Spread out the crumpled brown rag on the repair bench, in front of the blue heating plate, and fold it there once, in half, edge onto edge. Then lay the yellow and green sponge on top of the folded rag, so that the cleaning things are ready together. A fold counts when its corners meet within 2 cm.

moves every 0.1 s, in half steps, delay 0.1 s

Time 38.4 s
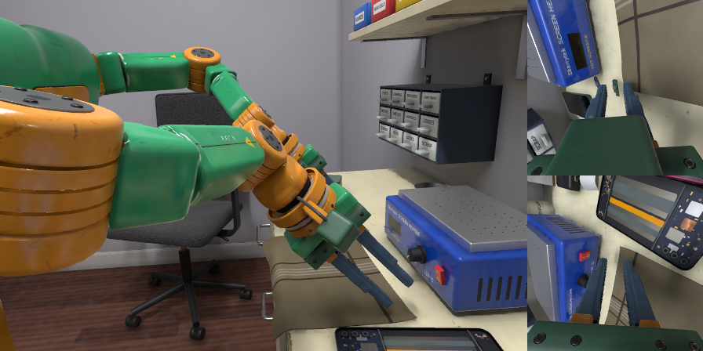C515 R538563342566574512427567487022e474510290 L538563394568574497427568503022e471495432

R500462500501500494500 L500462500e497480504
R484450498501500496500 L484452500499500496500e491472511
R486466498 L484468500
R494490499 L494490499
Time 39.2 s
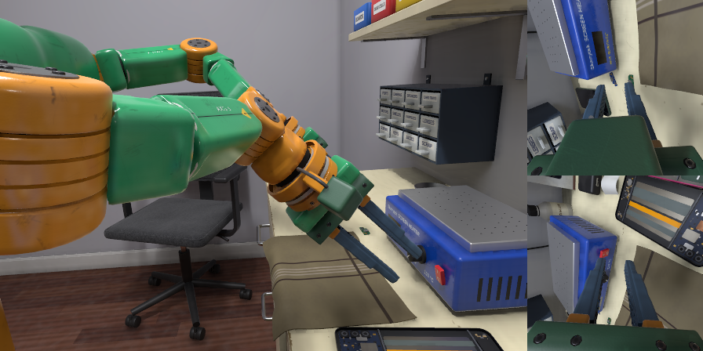C515 R538554341569571513430570488026e473507288 L538555394570571496429570502026e469490434

R496498501 L496498503
L496498503
hold
R496500501
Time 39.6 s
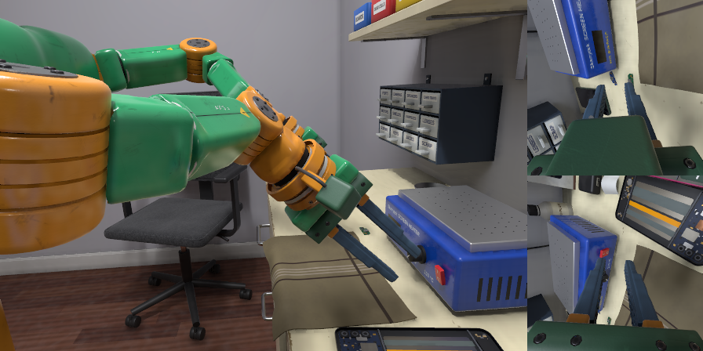C515 R538554341569571513430570488026e473507288 L538555394570571496429570502026e469490434

hold
hold
R481496494499488496505 L476498501500514498505
R462492491501478492510 L454496504499528496510
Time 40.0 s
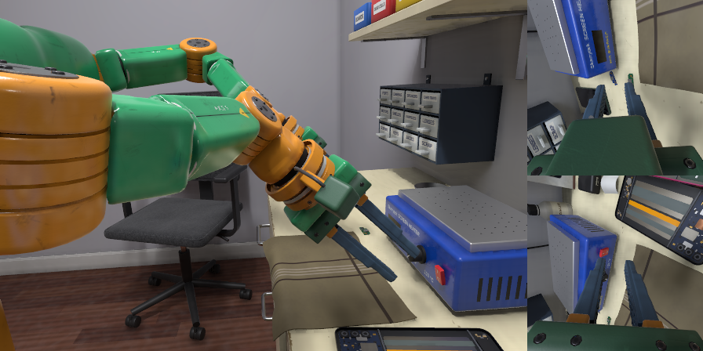C515 R537554341569571514430571487029e472507286 L537555394570571495429571503026e467490436

R448492491501474494500 L440494506499532496500
R440496490501472496506e461486449 L434498505499532496507
R434502488500470498500e455484447 L430500505499532494500
R428504487500470500506 L424502506499532494505e426528554
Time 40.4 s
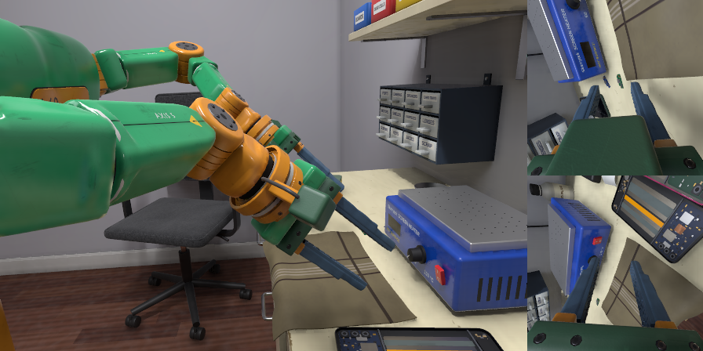C515 R526553339568567529438574475042e463505274 L524554396570568478435573519043e455491449

R420510486498470502500 L416506507497532494500e412536554
R415516485495470507506 L414514509497530492506e405532543
R415526485493474509500 L416524507495524491500
R424536486497480506504 L424534504492518489505
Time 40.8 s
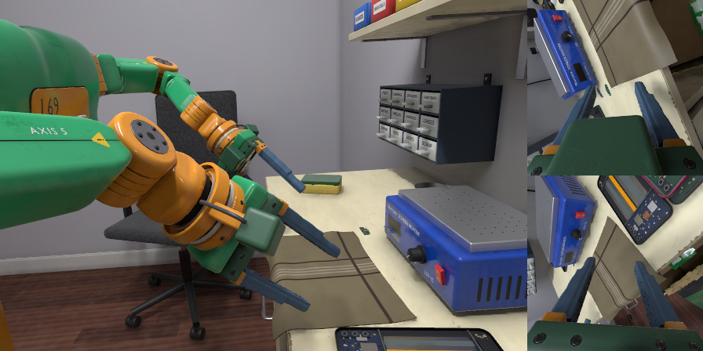C515 R508555335559569541444572460054e450503265 L506556397567563461445578531054e435498458

R444544491505488495500 L444542503494510489500
R463546495514496484500 L460548499495504491500
R477542497517500478500 L475546497493502493500
R486534500517500478500 L488538498495502495500
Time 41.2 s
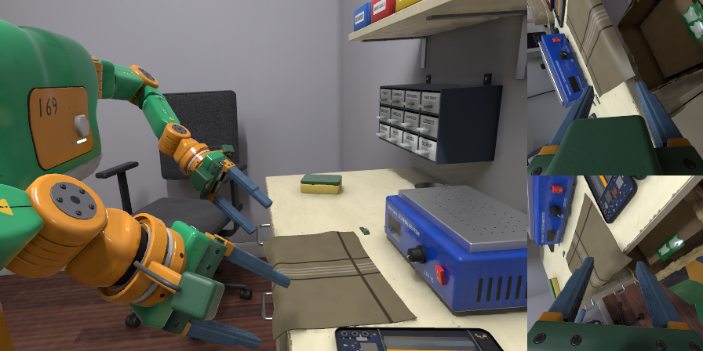C515 R498564333561562549452578461058e441507262 L495565398570555454454584530059e430502459

R490520503512498486500 L494522497
R494506503503498496505 L496506499500500500504
L496500503500500500500
R498500498500500500497
